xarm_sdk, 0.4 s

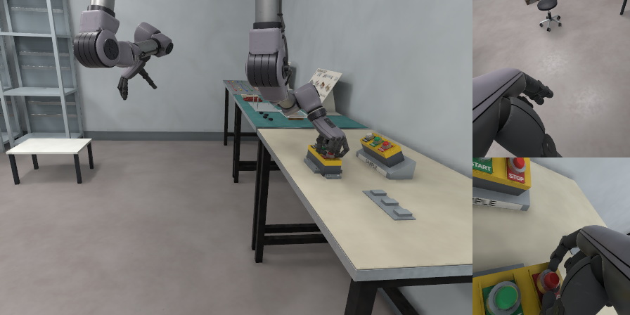R 295 -406 861, 0 1 -100, -30 -95 -1, 15, tips 14 26 109, 23 66 111, 5 45 63, -12 43 56, -28 41 51. L 251 345 1023, 39 -8 -92, 49 -82 28, 96, tips 15 12 123, 26 -105 124, 5 -106 125, -16 -106 122, -40 -102 103. Base. Camera -776 -497 1211, 87 36 -34, 39 -92 4
right.set_servo_cartesian([295.2, -406.4, 860.8, -179.6, 0.1, -17.6])
right.set_gripper_position(131)
right.move_thumb(14.0, 25.8, 108.6)
right.move_index(22.6, 65.9, 110.7)
right.move_middle(5.0, 45.2, 63.0)
right.move_ring(-11.8, 43.0, 56.1)
right.move_little(-27.8, 40.6, 50.5)
left.set_servo_cartesian([250.9, 344.8, 1023.4, 162.9, -16.7, 35.8])
left.set_gripper_position(850)
left.move_thumb(15.0, 12.0, 123.1)
left.move_index(25.9, -105.4, 124.4)
left.move_middle(5.0, -106.2, 125.3)
left.move_ring(-16.1, -106.4, 121.7)
left.move_little(-39.7, -102.0, 103.2)
base.move(0.0, 0.0, 0.0)

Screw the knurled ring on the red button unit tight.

right.set_servo_cartesian([295.8, -410.3, 860.3, -179.8, -0.2, 34.4])
right.set_gripper_position(181)
right.move_thumb(13.1, 21.3, 108.7)
right.move_index(22.6, 69.6, 109.4)
right.move_middle(5.0, 44.5, 63.8)
right.move_ring(-11.6, 42.2, 55.7)
right.move_little(-27.4, 39.8, 51.2)
left.set_servo_cartesian([250.8, 344.8, 1023.4, 162.9, -16.7, 35.8])
base.move(-0.1, 0.0, 0.0)
